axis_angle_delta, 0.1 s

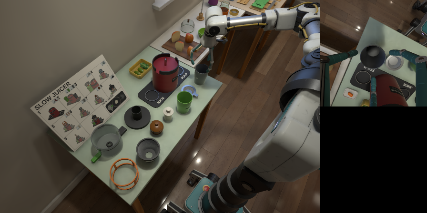R 489 -455 150, 0 0 -100, 0 100 0, 96, tips 0 -54 200, 47 27 200, -47 27 200. Base. Camera 105 367 990, 37 -43 -82, -76 -65 0

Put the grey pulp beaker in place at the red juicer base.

position: 0.0 -0.2 -1.3; gripper: 9.6; thumb: 0.0 0.0 0.0; index: 0.1 0.0 0.0; middle: 0.0 0.0 0.0
base: 0.0 0.0 0.0
